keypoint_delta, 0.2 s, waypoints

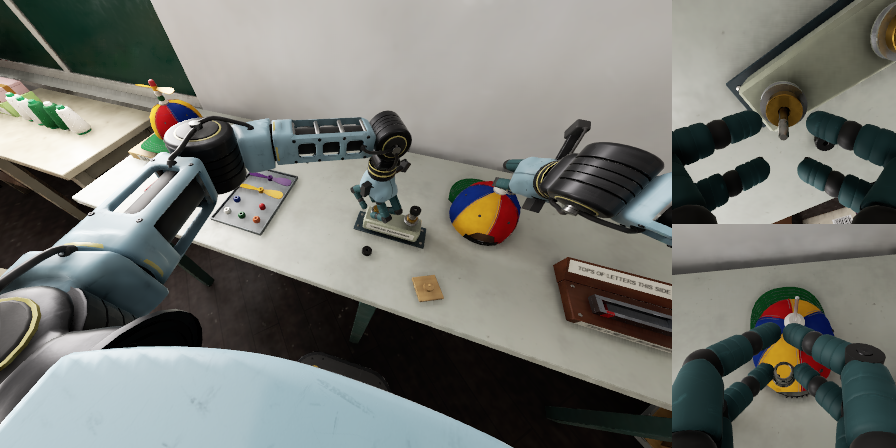R 378 327 345, 33 65 69, 90 0 -43, 1, tips 19 -10 129, 19 7 128, -19 15 131, -19 -16 131. L 98 464 372, 1 100 0, 59 -1 -81, 26, tips 19 21 110, 19 -21 110, -19 -17 108, -19 17 108. Base. Head 17 54. Camera 542, 0 81 58, 100 0 0

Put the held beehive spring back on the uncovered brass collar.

R439499509489500505498500503t500500500i500500500m500492497r500509497 L499475501504501496498501503t500500500i500500500m500497501r500503501 B500500500 E500499
